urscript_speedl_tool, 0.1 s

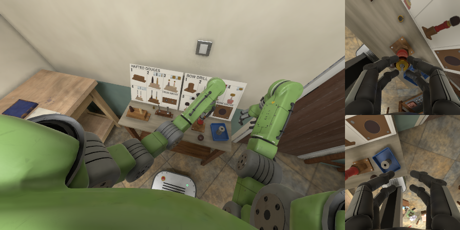R 418 572 302, 0 100 0, 88 0 -47, 32, tips 19 -24 146, 18 24 147, -18 24 146, -18 -24 147. L 199 636 393, 0 100 0, 81 0 59, 16, tips 18 16 146, 18 -16 146, -18 -15 146, -18 15 146. Base. Camera 806, 0 85 53, 100 0 0

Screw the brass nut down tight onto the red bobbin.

speedl(in_tool([0.000, 0.000, 0.000, 0.00, 0.00, 0.00]), a=5) # right
rq_move(191) # right
set_thumb([0.000, 0.000, 0.000]) # right
set_index([0.000, 0.000, 0.000]) # right
set_middle([0.000, 0.000, 0.000]) # right
set_ring([0.000, 0.000, 0.000]) # right
speedl(in_tool([0.000, 0.000, 0.000, 0.00, 0.00, 0.00]), a=5) # left
rq_move(217) # left
set_thumb([0.000, -0.014, 0.006]) # left
set_index([0.000, 0.009, 0.002]) # left
set_middle([0.000, 0.011, -0.001]) # left
set_ring([0.000, 0.000, 0.000]) # left
set_base([0.000, 0.000, 0.00])
